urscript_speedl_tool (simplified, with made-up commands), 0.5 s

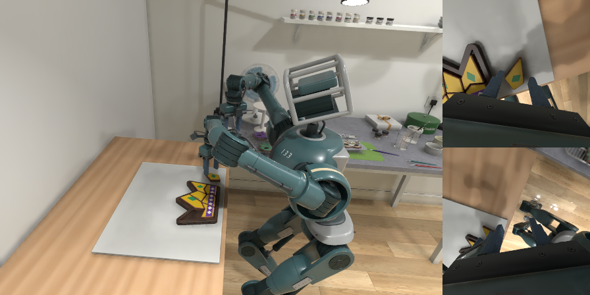R 76 523 1103, 0 100 0, 86 0 51, 54. L -6 641 956, 0 100 0, 63 0 78, 52. Base. Camera 695, 3 49 87, 100 -6 0

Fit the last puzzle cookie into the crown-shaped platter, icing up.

right: speedl(in_tool([0.000, 0.000, 0.000, 0.00, 0.00, 0.00]), a=5)
right: rq_move(130)
left: speedl(in_tool([0.001, -0.001, 0.032, 0.00, 0.00, 0.02]), a=5)
left: rq_move(134)
set_base([0.000, 0.000, 0.000])
